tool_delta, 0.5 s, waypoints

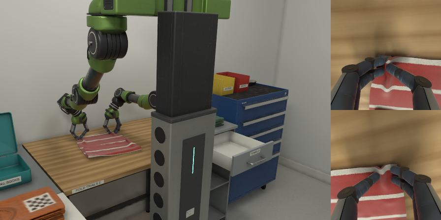R -310 677 1784, 2 100 2, 86 -2 50, 21, tips 0 -21 146, 12 17 147, -12 18 147. L -488 681 1678, -2 100 -1, 87 3 50, 1, tips 0 9 140, 12 -10 143, -12 -9 142. Base. Camera 1497, 1 28 96, 100 -3 0

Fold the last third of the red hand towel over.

R499492505499500500479t500511500i500488500m500490500 L499507504500500500499t500489496i500511496m500509497 B500500500
